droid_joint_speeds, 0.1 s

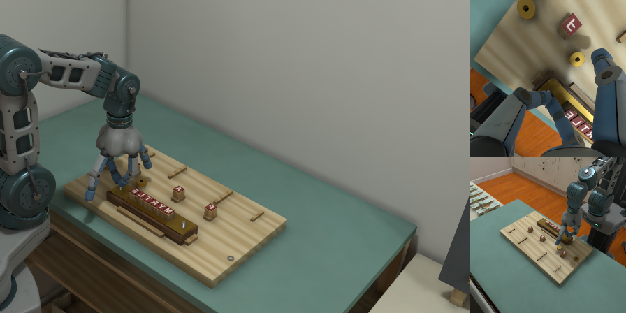R joints -29 22 -7 128 0 59 87, 471 111 91, 0 0 -100, 17 -98 0, 0, tips 0 -6 157, 97 0 156, 0 9 157, -97 0 156. Torso joints 532. Camera -205 -935 956, 61 59 -53, 74 -67 10

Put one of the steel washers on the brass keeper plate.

[0.00, 0.00, -0.01, 0.02, 0.00, -0.02, 0.00, 1.00, 0.000, 0.000, 0.000, 0.000, 0.000, 0.000, 0.000, 0.000, 0.000, 0.000, 0.000, 0.000, 0.000]
